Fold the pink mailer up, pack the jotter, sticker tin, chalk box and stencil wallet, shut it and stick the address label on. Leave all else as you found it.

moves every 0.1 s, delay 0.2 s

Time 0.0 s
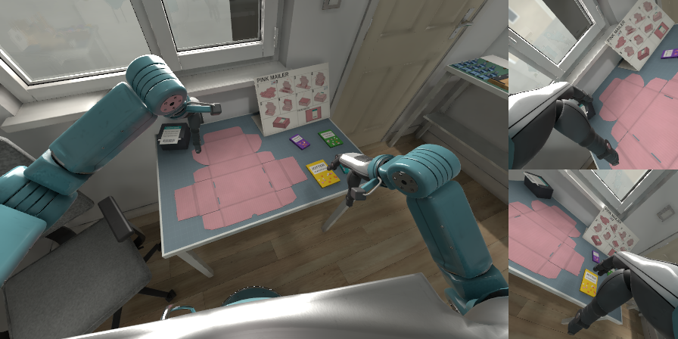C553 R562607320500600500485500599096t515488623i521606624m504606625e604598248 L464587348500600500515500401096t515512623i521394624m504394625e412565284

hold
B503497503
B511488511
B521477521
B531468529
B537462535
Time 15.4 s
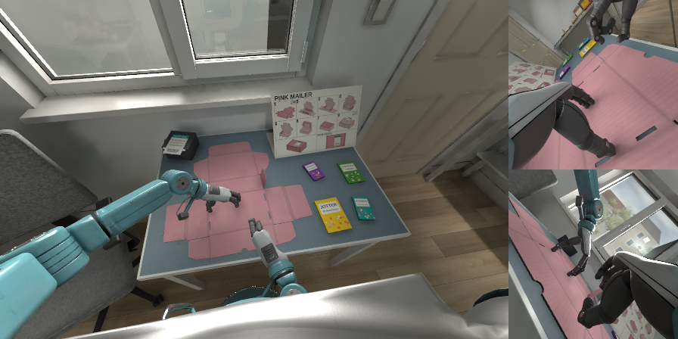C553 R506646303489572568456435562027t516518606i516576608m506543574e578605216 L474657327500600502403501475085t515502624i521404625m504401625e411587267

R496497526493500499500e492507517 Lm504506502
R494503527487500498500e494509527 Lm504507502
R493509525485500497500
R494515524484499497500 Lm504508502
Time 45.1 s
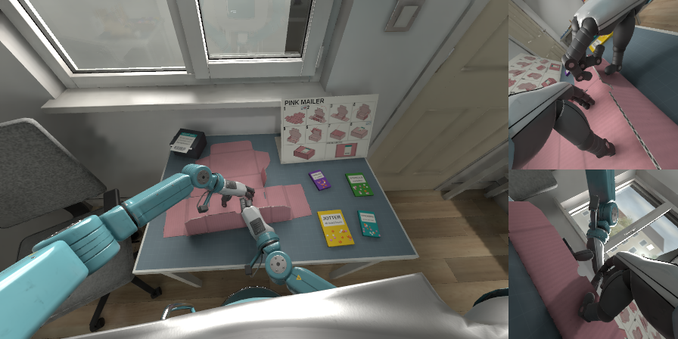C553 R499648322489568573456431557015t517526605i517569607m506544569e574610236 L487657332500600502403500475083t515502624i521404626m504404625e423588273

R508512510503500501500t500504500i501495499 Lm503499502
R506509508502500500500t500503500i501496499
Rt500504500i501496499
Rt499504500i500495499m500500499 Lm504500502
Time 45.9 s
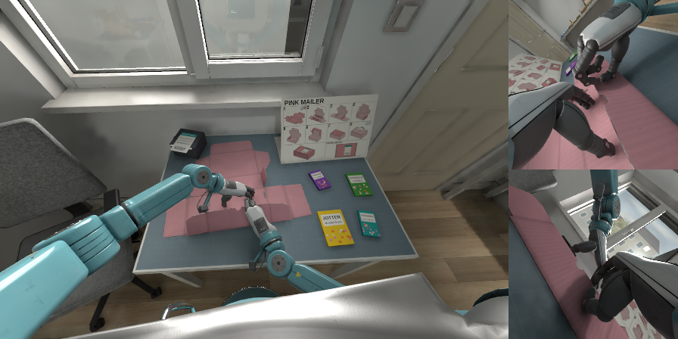C553 R501651324488566575457429556003t519534603i518560605m506544569e575610240 L487657332500600502403500475083t515502624i521404626m504404625e423588274

R502476494485500498500t496480502m500500504e500499481
R501474490484500498500t496486500i499505500
R502478487483499497500t498493498
R504481483482499497500t499497498
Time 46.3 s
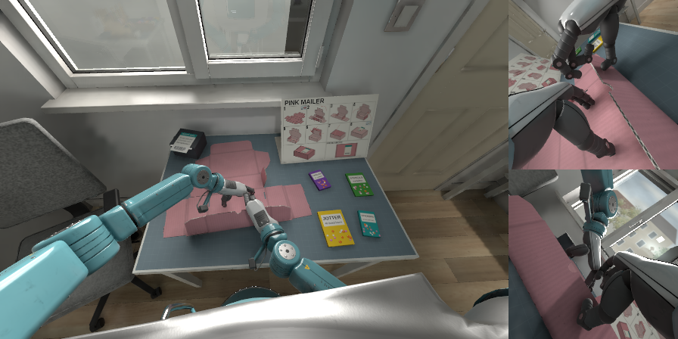C553 R502643321491580559456444570032t515512608i516575607m506543573e576609233 L487657332500600502403501475083t515502624i521404626m505404625e423588273

R516488484481497497500t501500497
R531497488482493498500t502504498
R545504493483490499500t502505499 Lm502500502
R552508496483489499500t502504499
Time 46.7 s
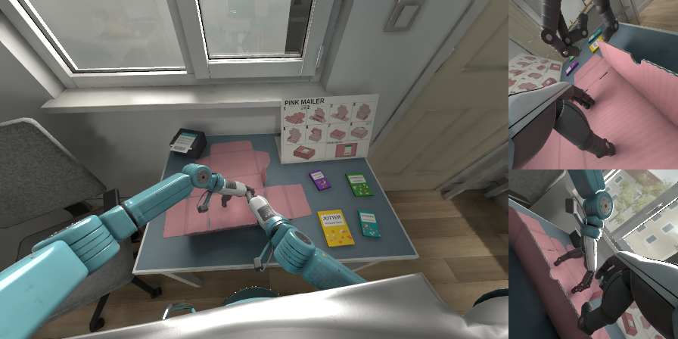C553 R509638314492593536449465579032t514513608i516576608m506544574e587607239 L487657332500600502403501475083t515502624i521404626m505404625e423588273

R547514497486492500500t501503499
R536524495490496500500
R521532497494499500500
R508535505497501500500
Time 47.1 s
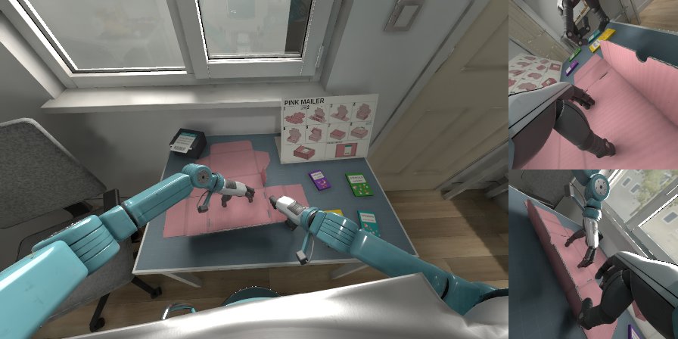C553 R527644311490598517440481578027t516517606i516576608m506544574e609594246 L487657332500600502403501475083t515502624i521404626m504404625e423588273

R500526508
R499512505
hold
Lm503499501
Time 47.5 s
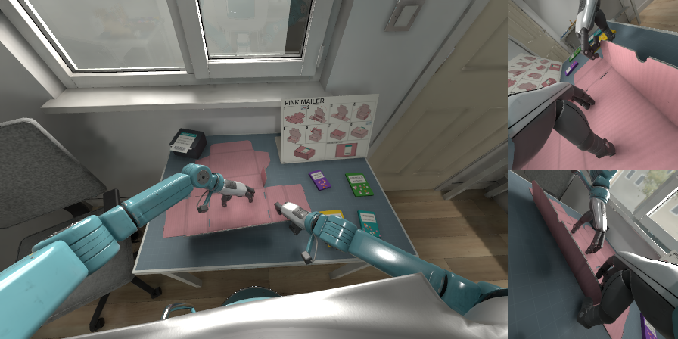C553 R529654312490598514441483579027t516518606i516576608m506544574e607596246 L487657332500600502403501475083t515502624i521404626m504404625e423588273

hold
R498498507500498500500
R496494518500494500500
R493492525500490500500
R490492523500485500500
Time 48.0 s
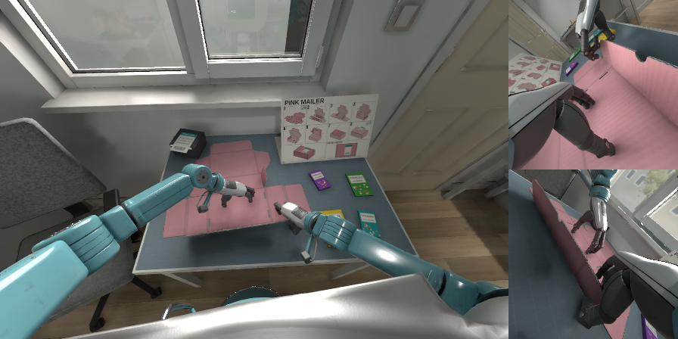C553 R529653314489598514439482577027t516518606i516576608m506544574e608595251 L487657332500600502403500475083t515502624i521404626m504404625e423588273

R487492518500482500500 Lm503499502
R485493514500481500500
R483494510499481500500
R482495508499481500500 Lm503500503
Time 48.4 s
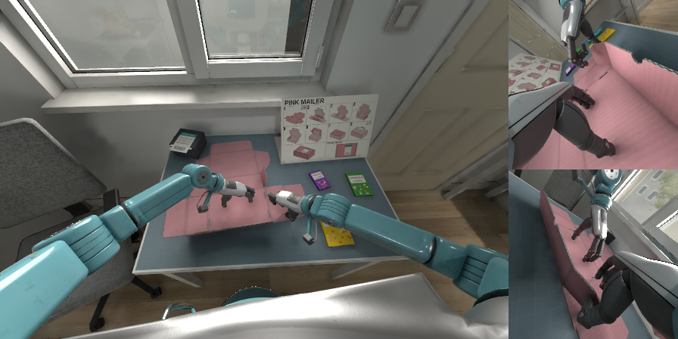C553 R524650323487598512423483562027t516517606i516576608m506544574e608589267 L487657332500600502403500475083t515502624i521404626m504404625e423588273

R482496505499481501500
R482497503500481501500t499500500
R480498500500481500500
R477498497499481500500e482490527
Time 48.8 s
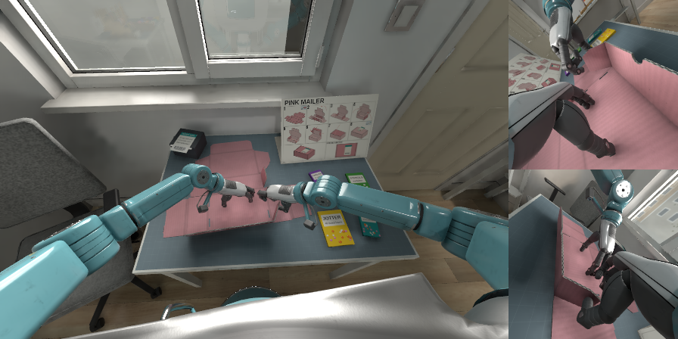C553 R517648325484598507409482538027t516517606i516576608m506544574e605582282 L487657332500600502403500475083t515502624i521404626m504404625e423588273

R474500493499483500500e480495521
R474501489500485500500 Lm503499502
R475504484500489500500
R478505481499494500500
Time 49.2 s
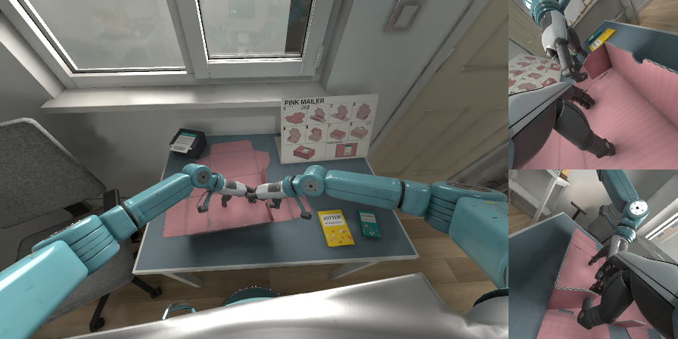C553 R507648323483598503402483513028t516517607i516576608m506544574e597580290 L487657332500600502403500475083t515502624i521404626m504404625e423588273

R483507478
R487509475500502500500t501501500
R492508480500503501500
R497504491500502501500
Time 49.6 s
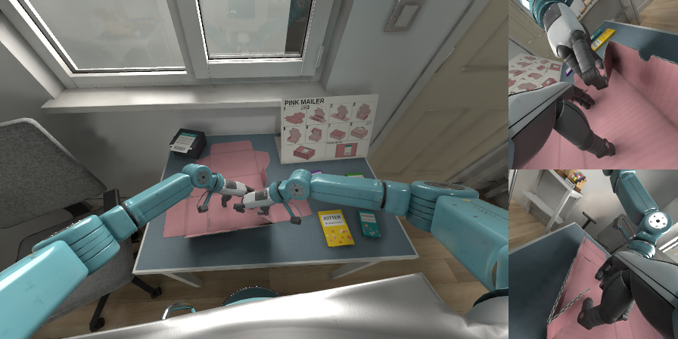C553 R498650315483599501402483506028t515517607i516576608m506544574e593584289 L487657332500600502403501475083t515502624i521404626m504404625e423588273

Rt501500500 Lm502499502
hold
hold
Lm502498501
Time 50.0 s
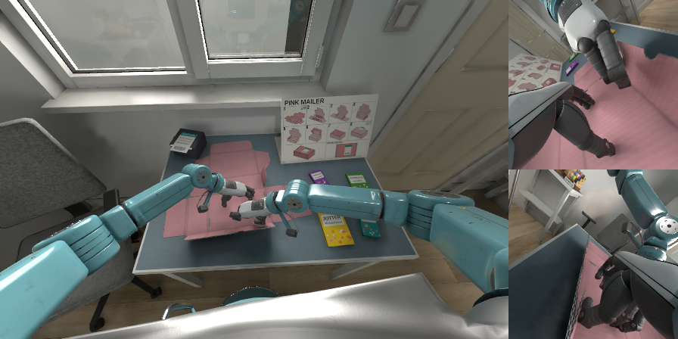C553 R497651311482598502402482508027t516518606i516576608m506544574e593585288 L487657332500600502403501475083t515502624i521404626m504404625e423588273

hold
R501501501t501499500
hold
hold
Lm503499502
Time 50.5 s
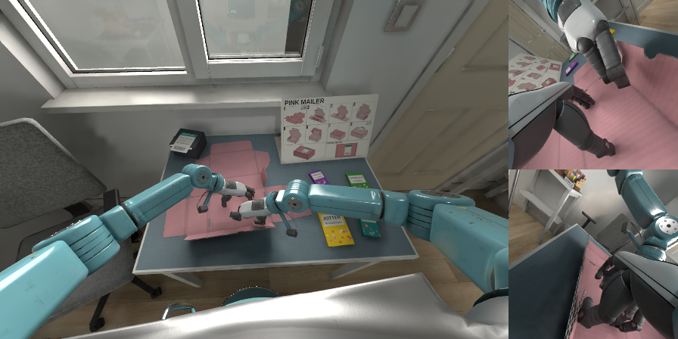C553 R497652311482598502402482508027t517518606i516576608m506544574e593585288 L487657332500600502403500475083t515502624i521404626m504404625e423588273

hold
R506494507500499500500t499500500
R515485517500497500500
R524480521500497500500
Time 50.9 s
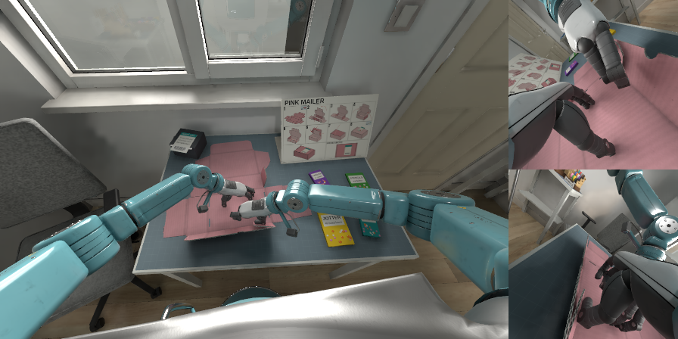C553 R498651312482598502402482508027t517517606i516576608m506544574e594584289 L487657332500600502403500475083t515502624i521404626m504404625e423588273

R530480517 Lm503499503
R532480508500498500500
R532478498500497500500
R533481503500500501500
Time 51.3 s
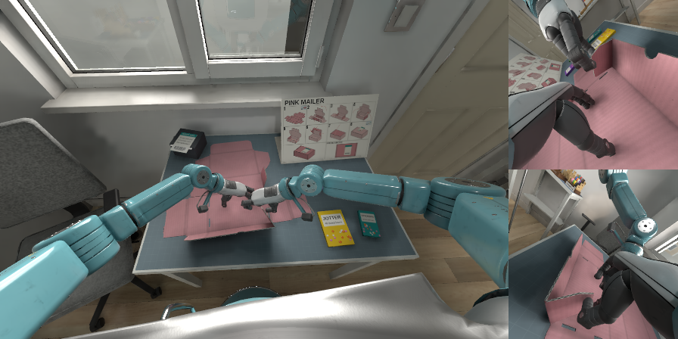C553 R510642318482598501402482504027t516517606i516576608m506544574e603576290 L487657332500600502403500475083t515502624i521404626m504404625e423588273

R535488518500507502500
R536496531500512504500
R537502536500514505500
R538511533498513502500
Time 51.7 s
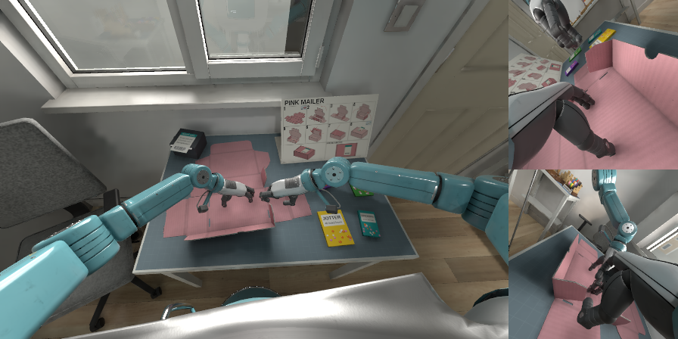C553 R524636324479598504403479512027t516517606i516576608m506544574e613570284 L487657332500600502403501475083t515502624i521404626m504404626e423588273

R538522525496511498500e504500495
R538531518495510496500
R537535514495510495500 Lm503499501
R531537510495508495500
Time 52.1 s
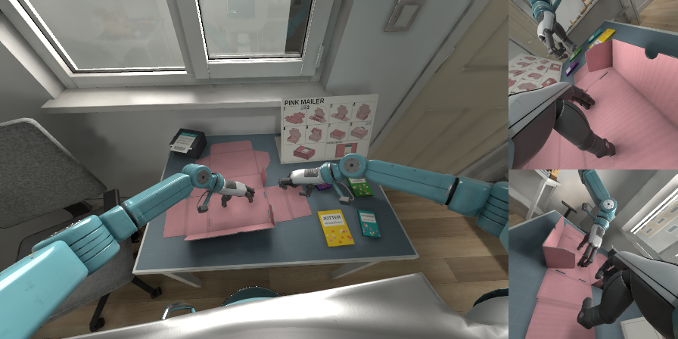C553 R540644335480598503406480529027t516517606i516576608m506544574e615571281 L487657332500600502403501475083t515502624i521404626m504404626e423588273

R522538507496506496500
R511533504497504497500
R502524501
R498514500
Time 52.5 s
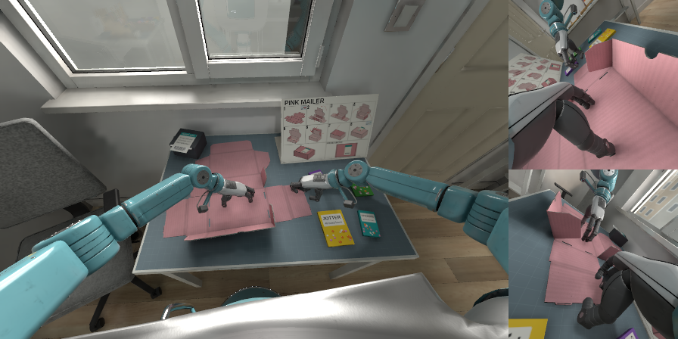C553 R550659338485599498409487539027t516517606i516576608m506544574e611577281 L487657332500600502403500475083t515502624i521404626m504404625e423588273

R498506501
hold
hold
R499504500 Lm503499502
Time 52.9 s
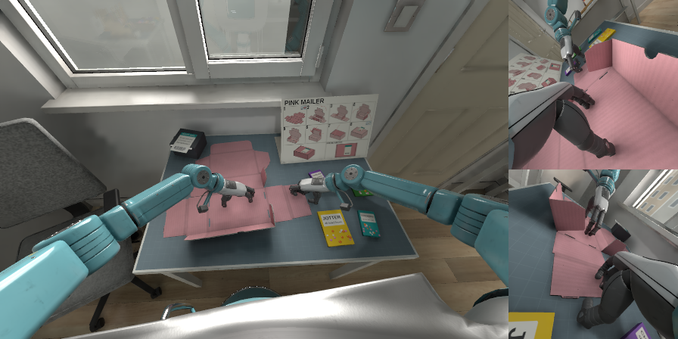C553 R550662338487599498409489540027t517517606i516576608m506544574e609579281 L487657332500600502403500475083t515502624i521404626m504404625e423588274

R496504499 L498512495
R493504498 L497512496
R491504498
R492503498500499502500 Lm502500503
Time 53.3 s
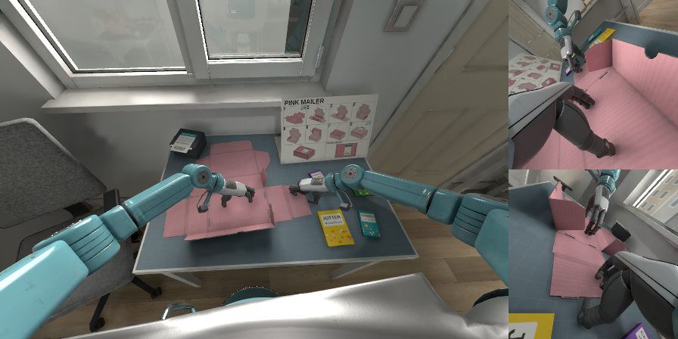C553 R549662338487599498409489540027t516517606i516576608m506544574e609579281 L487657332500600502403500475083t515502624i521404626m505403625e423588274

R493502498499499507500
R494501498498500513500t501502500
R495501499497500517500
R495500499497500519500t503503500
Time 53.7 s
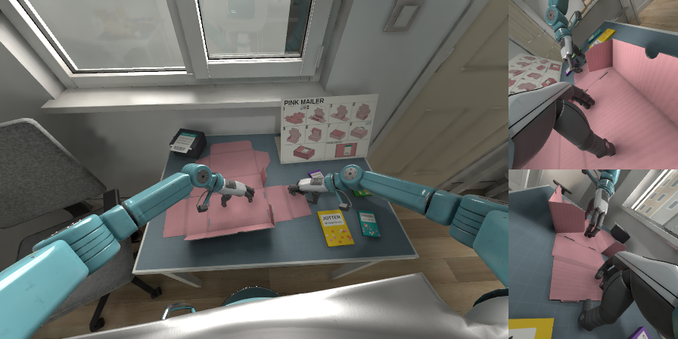C553 R548661338480598497410483540029t514516607i516576608m506544574e608581280 L487657332500600502403500475083t515502624i521404626m505404626e423588274

R495500499497500520500t503503499
R494499499497500519500 Lm501499502
R493498499498500518500t503504499
R493499498498500517500t503504499
